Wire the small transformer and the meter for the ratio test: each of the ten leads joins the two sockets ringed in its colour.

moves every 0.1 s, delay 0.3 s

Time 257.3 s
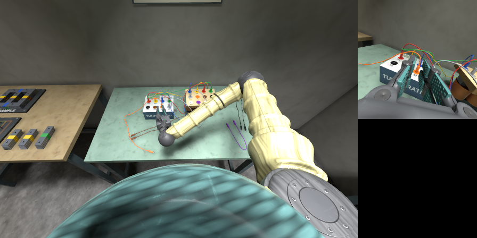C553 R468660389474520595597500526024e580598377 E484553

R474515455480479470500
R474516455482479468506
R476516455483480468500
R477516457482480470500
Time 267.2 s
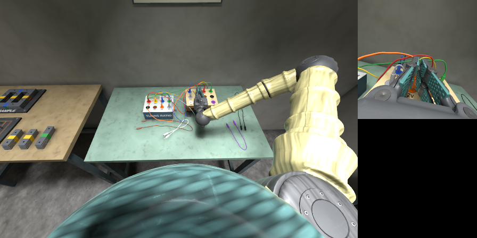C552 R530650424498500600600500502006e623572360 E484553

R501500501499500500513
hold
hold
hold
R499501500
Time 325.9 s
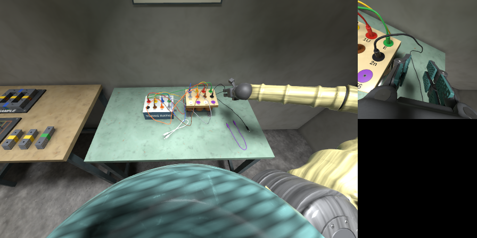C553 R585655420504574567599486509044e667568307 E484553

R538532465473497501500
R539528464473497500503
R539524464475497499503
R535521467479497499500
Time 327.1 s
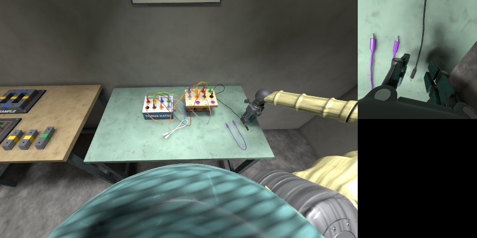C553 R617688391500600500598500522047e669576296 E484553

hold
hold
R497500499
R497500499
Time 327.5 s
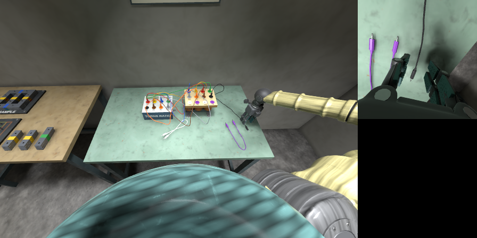C553 R616688390500600500598500522047e668576296 E484553

R498500499
hold
hold
R503507499500502500469
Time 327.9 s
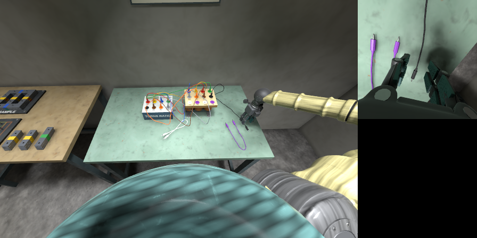C553 R615688390500600500598500522047e668576297 E484553

R505513500500505500500
R504515500
R503515500500502500500
R502514500
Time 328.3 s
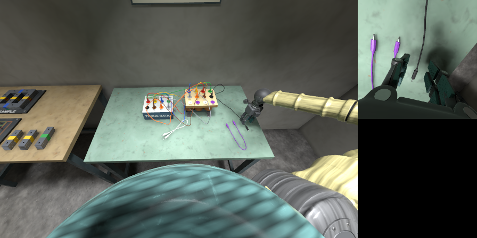C553 R617689390500600500598500521045e669576297 E484553

R500512500
R500509500
R501507500
R500504499
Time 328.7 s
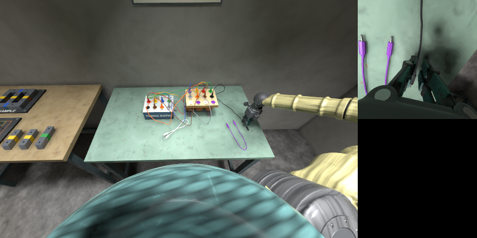C553 R620696391500600500599500517016e668572304 E484553

R500504499500500500492
R500504499500500500492
R500504499500500500492
hold
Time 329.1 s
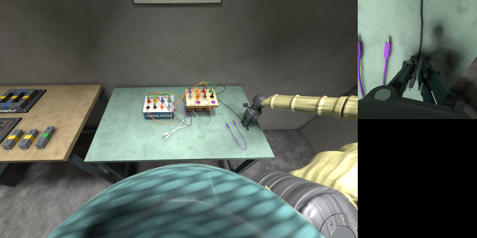C552 R620698392500600500599500517016e668572305 E484553

hold
hold
hold
hold
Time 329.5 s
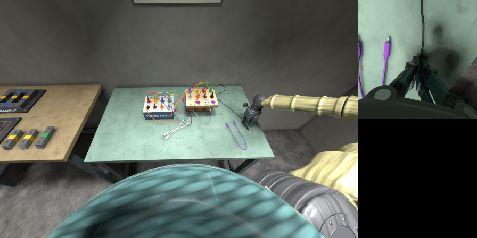C552 R620698391500600500599500517007e668572305 E484553

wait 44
R499496499
R497488500
R489474503
R479463506
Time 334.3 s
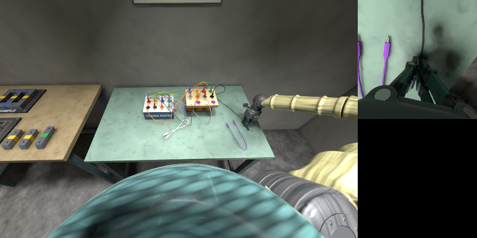C552 R620698391500600500599500517007e668572304 E484553

R466456509500500500500
R456454512501500500500
R450452513505501500500
R448453510510501501500
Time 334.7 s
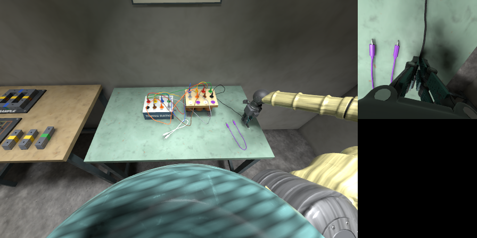C553 R613686393500600500599500517007e667572302 E484553

R448454508514501502500
R447455508516501502500
R447458508517501502500
R447461508518501502500e496493507
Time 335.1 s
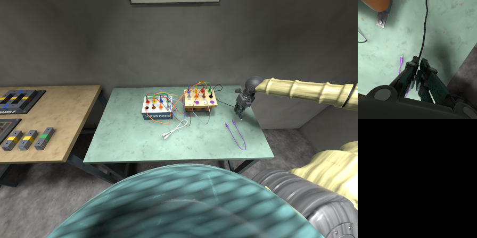C553 R590666397499599511599499516007e663566306 E484553

R446464507518502503500e492489513
R446468507518501503500e487483520
R444471507518501502500e480477529
R444475507518501502500
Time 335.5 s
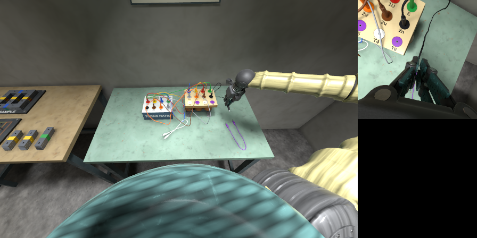C553 R569648401497593536599498513007e661559313 E484553

R443480508518500503500
R439482507517500502500
R435484505517500502500
R432487504517499501500
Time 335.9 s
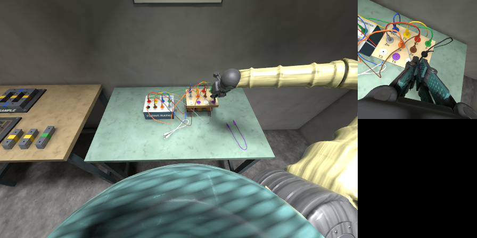C552 R549635405496582557599497511007e655550325 E484553

R433491504516499501500
R434493504516500502500
R435496504516499502500
R434499504517499502500
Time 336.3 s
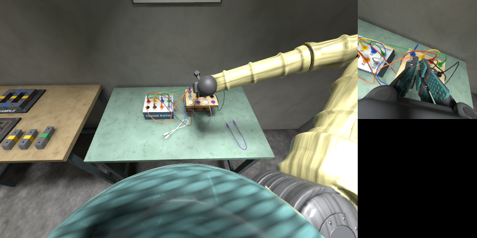C553 R521629408494564576599496511007e632540348 E484553

R433501504517499502500
R433504503517499502500
R435509503518499503500
R438515503518498503500
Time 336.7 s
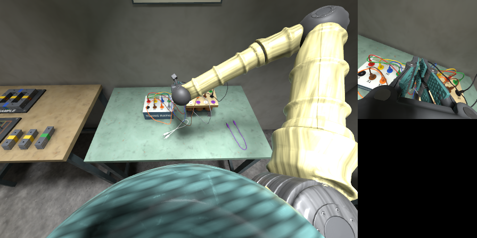C553 R492627410492544589599497510007e599540368 E484553

R442523502518498503500
R448531501517498503500
R456541500512499503500
R467548500506499502500
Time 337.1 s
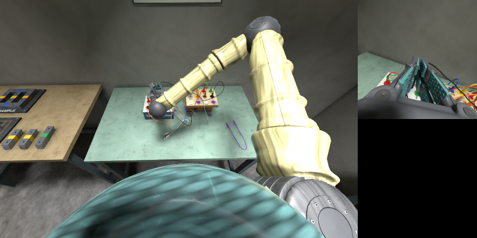C553 R463630412490519598599498511007e565551381 E484553

R482546500
R493538501e482527498
R499527501500500500500e488518498
R500517501
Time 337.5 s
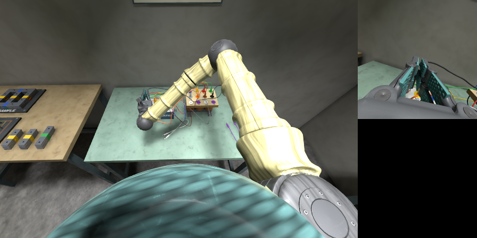C553 R443650411487501599599501513007e537574383 E484553

R501508501
hold
R501499500
hold
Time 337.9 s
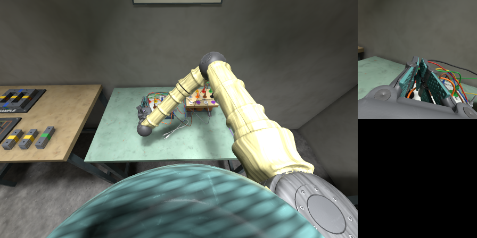C553 R441660412487500599599501513007e534580383 E484553

R499497500
R500495500
hold
hold
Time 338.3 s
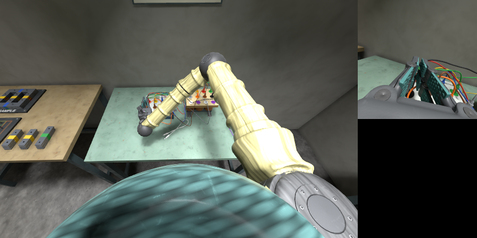C553 R441660412487501599599501513007e534580383 E484553

hold
hold
hold
R501499499
hold
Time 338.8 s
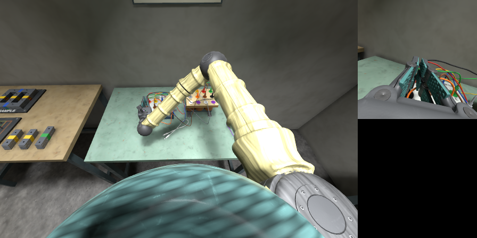C553 R441659412487501599599501513007e534579383 E484553

R501500500
hold
hold
hold
R498494499
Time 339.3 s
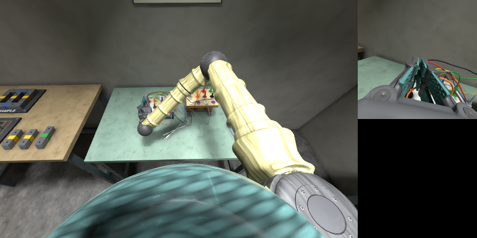C553 R442659412487501599599501513007e535579383 E484553

R494487500
R487479502
R479473505
R471473509
R467477512
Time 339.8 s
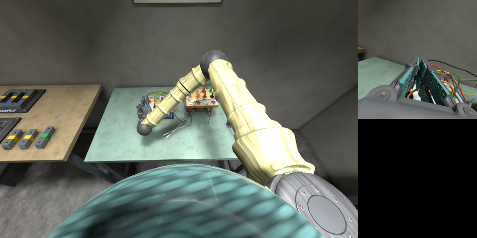C553 R441656412487501599599501513007e535577383 E484553

R465482515
R463485517
R463489518e475498495
R463492518e473498494
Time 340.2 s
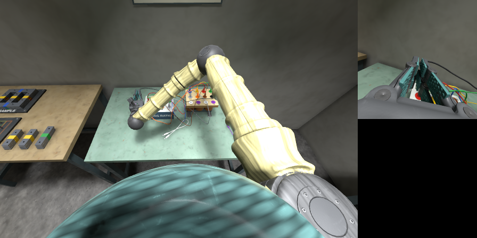C553 R429646416488501599599501512007e529572382 E484553

R463494519
R465495520
R469498518
R475499515
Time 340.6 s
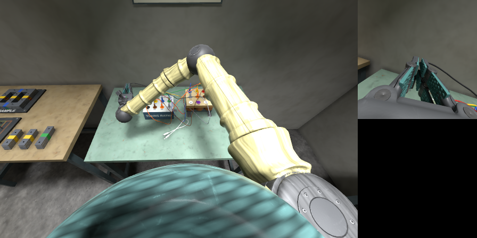C553 R411641425488500599599501512007e515571379 E484553

R483500510
R490500506
R496500503
hold
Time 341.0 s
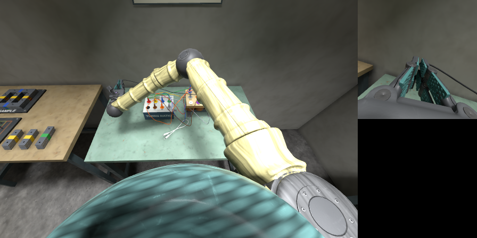C553 R400640432488501599599501512007e508574377 E484553

hold
hold
hold
hold
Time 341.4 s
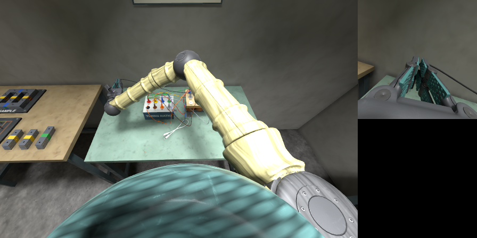C553 R397640434487501599599501513007e506574377 E484553

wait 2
R505500497
R513500493
R524501487
R534502482
R539505480
R540507479
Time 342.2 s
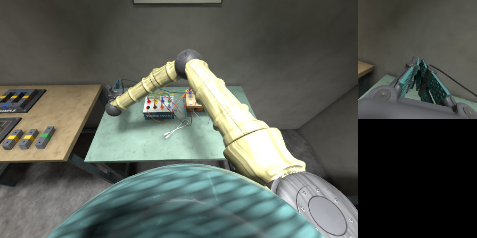C553 R400640432487501599599501513007e509574377 E484553

R541510479
R540512480
R539516480
R537520482e518505503
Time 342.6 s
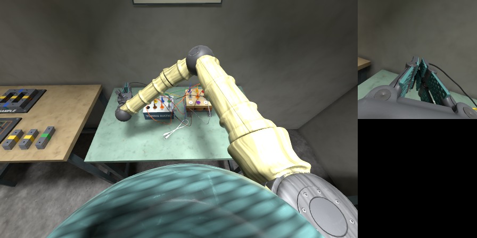C553 R418642422487501599599501513007e524571381 E484553

R532523486e514508502
R526524490e510513501
R518522494
R510517498
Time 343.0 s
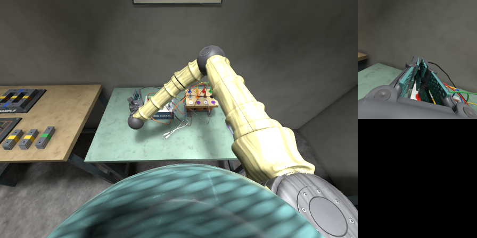C553 R433648415487501599599501513007e531573383 E484553

R505512499
R502506500
R501502500
hold
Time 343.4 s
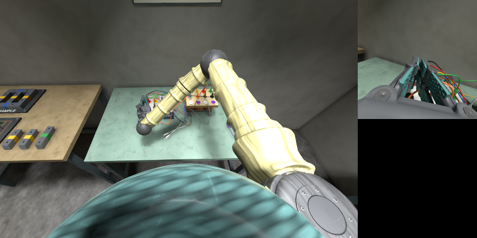C553 R441657412487501599599501513007e535578383 E484553

hold
hold
R498501499503500499500
R497503499506501498500
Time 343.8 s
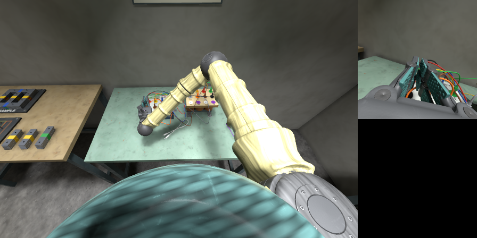C553 R442659412487501599599501513007e535579383 E484553

R498506499
R500507499
hold
R500501500
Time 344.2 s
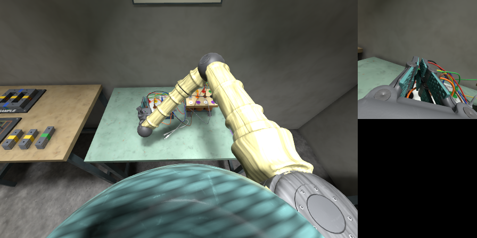C553 R441660412488496599599498512007e532580383 E484553

hold
hold
R500501500501499500500
R501502500
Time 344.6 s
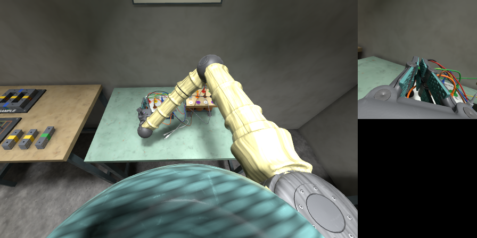C553 R441661412488496599599498512007e531582382 E484553

R501504500
R500504500
R499504499
hold
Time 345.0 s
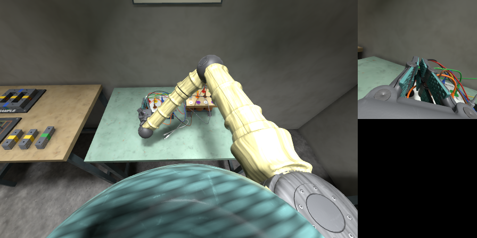C553 R441662412487495599599498513007e531582382 E484553

hold
hold
R500500499
R500497499
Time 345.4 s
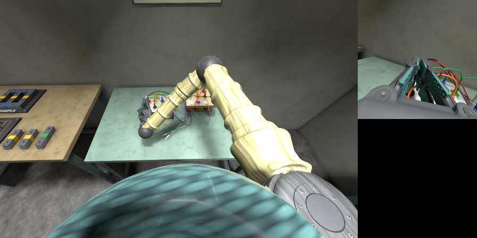C552 R441663412487494599599498513007e531583382 E484553

R500491500
R500488500
hold
R500499500
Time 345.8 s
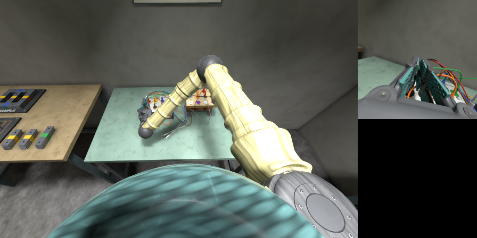C553 R441662411487495599599498513007e532582382 E484553

hold
hold
hold
R500504500
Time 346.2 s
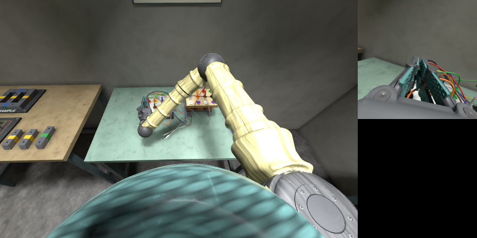C553 R441659412487495599599498513007e532580382 E484553

R499508500
R499507500
R500505500
R500504499
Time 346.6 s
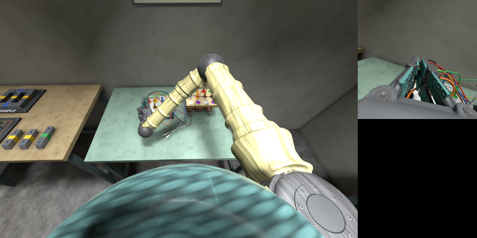C553 R441661412487495599599498513007e532582382 E484553

R500505499
hold
hold
R500503500
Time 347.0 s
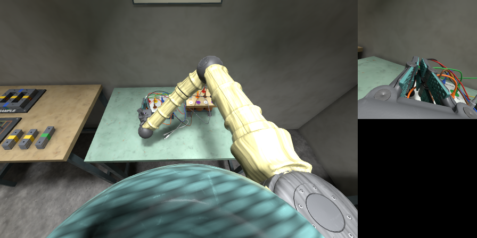C552 R441663412487494599599498513007e531583382 E484553

R500502501
R499501500
hold
R499501498
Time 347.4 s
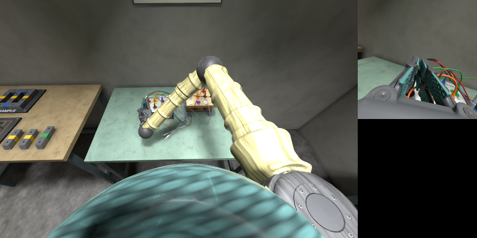C552 R441663412487494599599498513007e531583382 E484553

hold
R500501498
R501501498
Re498497500
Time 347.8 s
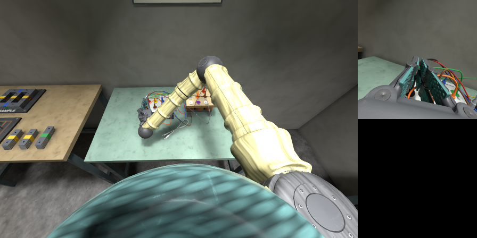C553 R441663412487494599599498513007e531583382 E484553

R501501500
R501501501
hold
R499501501
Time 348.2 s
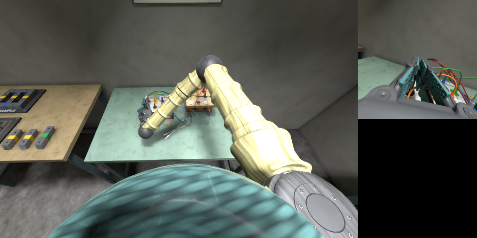C552 R441662411487494599599498513007e531582382 E484553

hold
hold
R499502499
R499503498
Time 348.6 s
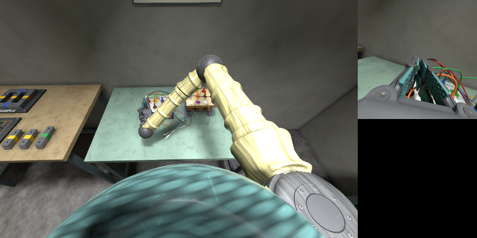C552 R441662412487495599599498513007e531582382 E484553

R500504499
R500504499
hold
hold
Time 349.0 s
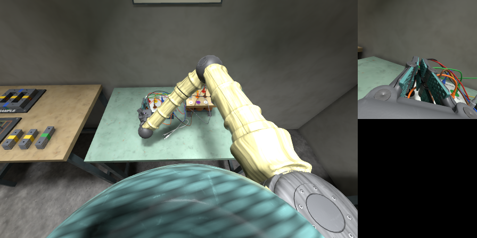C552 R441663412487494599599498513007e531582382 E484553

R500503501
R499501502
R498501501
R498501499
